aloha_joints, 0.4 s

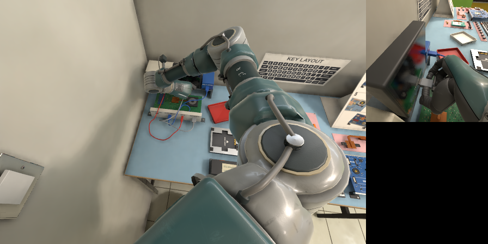R joints 73 43 -113 76 57 -97 -161, 512 -415 83, 33 -48 -81, -79 -61 4, 7, tips 17 32 107, 18 62 109, 7 45 63, -10 43 56, -22 42 51. Torso joints 809. Base. Head -40 60. Camera 102 -45 713, 37 -32 -87, -65 -76 0
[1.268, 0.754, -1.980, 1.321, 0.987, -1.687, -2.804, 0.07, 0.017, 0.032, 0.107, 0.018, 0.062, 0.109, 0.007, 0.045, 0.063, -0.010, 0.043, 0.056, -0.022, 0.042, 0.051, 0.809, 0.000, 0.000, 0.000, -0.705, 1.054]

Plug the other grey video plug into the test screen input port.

[1.267, 0.750, -1.979, 1.285, 0.980, -1.673, -2.823, 0.00, 0.021, 0.057, 0.090, 0.024, 0.035, 0.089, 0.007, 0.045, 0.063, -0.010, 0.044, 0.056, -0.022, 0.042, 0.051, 0.809, 0.000, 0.000, 0.000, -0.707, 1.051]
